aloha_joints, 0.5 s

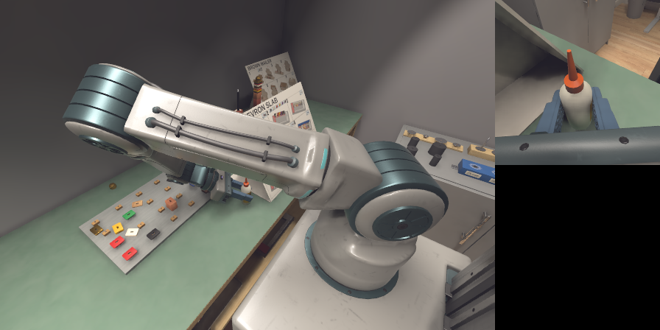R joints -33 71 -38 106 1 60 -42, 380 -111 40, -65 -58 -50, -67 75 0, 31. Torso joints 586. Base. Camera 82 300 562, 46 -63 -62, -80 -60 1
[-0.572, 1.245, -0.662, 1.851, 0.015, 1.050, -0.734, 0.28, 0.586, 0.000, 0.000, 0.000]

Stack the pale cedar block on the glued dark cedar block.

[-0.574, 1.241, -0.663, 1.842, 0.013, 1.064, -0.734, 0.51, 0.586, 0.000, 0.000, 0.000]
